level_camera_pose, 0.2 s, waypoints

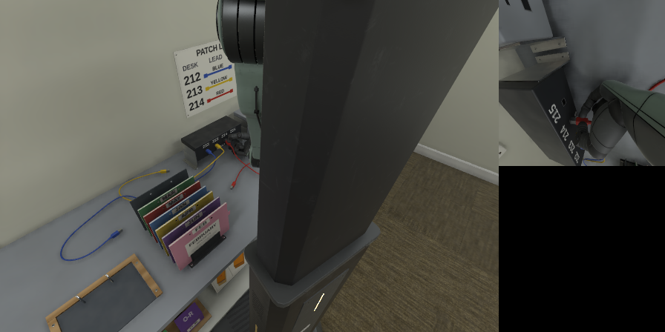R -110 684 909, -100 -1 0, -1 100 4, 0, tips 20 42 129, 26 66 132, 8 55 75, -14 52 67. Base. Camera 1552, 0 67 74, 100 0 0
R473671477400499500499600504000t500500500i500500500m500500500r500500500 B500500500

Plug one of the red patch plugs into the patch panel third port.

R472671477400499500499600504000t504515493i502485490m500500499
